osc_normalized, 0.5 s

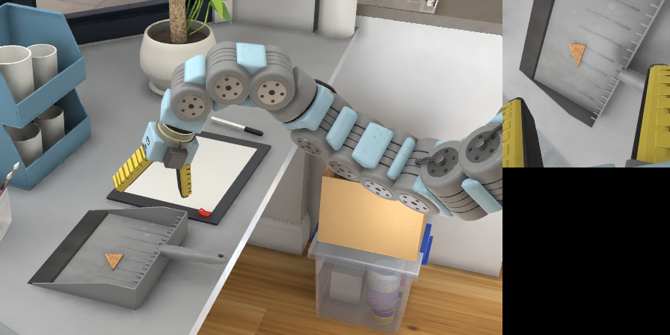R 772 69 997, 36 2 -93, -74 -60 -30, 92. Camera 238 1184 1826, 25 -81 -54, -95 -31 2

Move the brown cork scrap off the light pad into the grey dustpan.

[-0.105, -0.008, 0.046, 0.000, 0.000, 0.000, -1.00]
